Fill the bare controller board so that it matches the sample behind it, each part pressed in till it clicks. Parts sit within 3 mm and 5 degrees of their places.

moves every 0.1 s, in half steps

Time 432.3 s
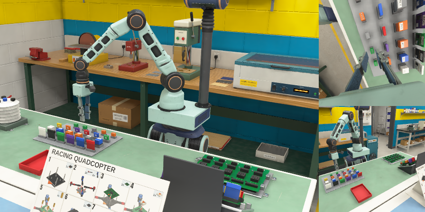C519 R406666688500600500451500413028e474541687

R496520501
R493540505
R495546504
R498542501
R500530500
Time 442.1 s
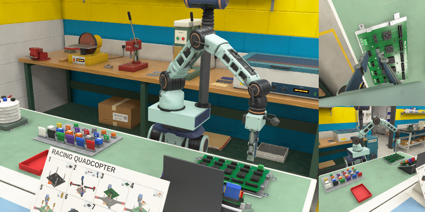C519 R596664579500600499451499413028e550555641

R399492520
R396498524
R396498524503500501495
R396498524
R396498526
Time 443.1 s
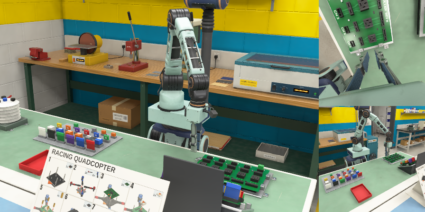C519 R539663595500600500451500413023e524537659

R400498535
R401500537
R401500539
R400498541
R401498543
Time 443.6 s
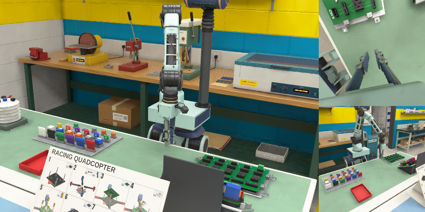C519 R512663606500600500451500413023e516533669

R403498542
R403498544
R404498546
R405500548
R405498548500500500500
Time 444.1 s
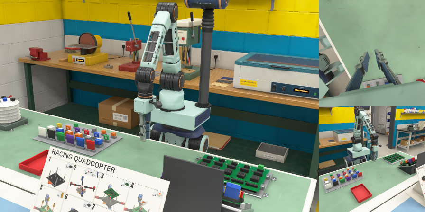C519 R485662619500600500451500413023e510531676

R408498551
R409498553
R407500554
R409500553
R408498556
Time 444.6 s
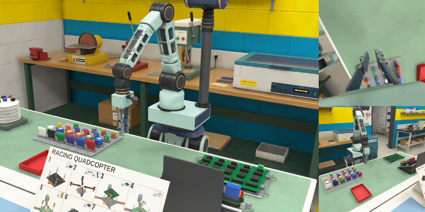C519 R459662633501600499451500413023e504531679

R408498556
R410498557
R413498558
R412498561
R413500560
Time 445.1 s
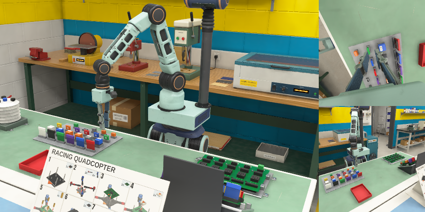C519 R435661650500600500451500413023e495533679

R413500560
R415502564
R420506562
R430514554
R448520538e461520493
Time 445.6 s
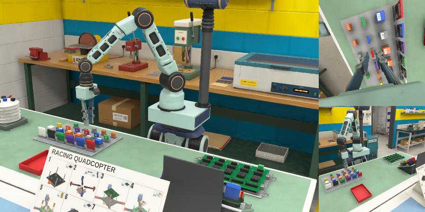C519 R413663666500600500451500413023e482538680

R472524521
R489520506
hold
hold
hold
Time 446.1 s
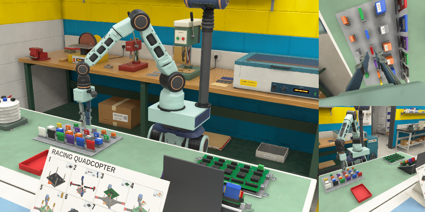C519 R411667668500600500451500413023e478540679

R500516500
R499534498
R501540497
R500534500
R500524500
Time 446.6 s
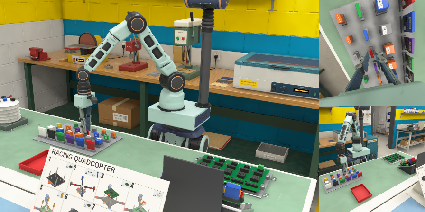C519 R411675668500600501451500413023e474543677

R502516499
hold
R500502500
hold
R500500500500502500477
hold
